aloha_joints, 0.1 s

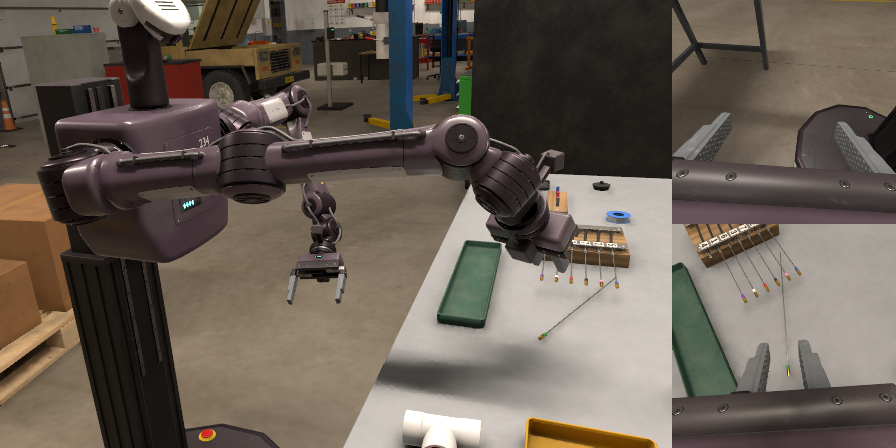R joints 99 -2 -120 13 -43 57 -106, 775 -34 987, 30 61 -73, 90 -44 0, 30. L joints -26 98 -39 117 3 38 -156, 263 230 721, 15 -87 -47, -99 -12 -10, 110. Torso joints 618. Camera 755 -873 1343, -34 88 -34, 94 34 -5
[-0.461, 1.707, -0.685, 2.039, 0.050, 0.668, -2.725, 1.00, 1.736, -0.036, -2.088, 0.221, -0.755, 1.002, -1.845, 0.27, 0.618]

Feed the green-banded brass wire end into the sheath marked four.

[-0.452, 1.729, -0.700, 2.054, 0.072, 0.667, -2.710, 1.00, 1.744, -0.034, -2.101, 0.226, -0.741, 1.012, -1.826, 0.27, 0.593]
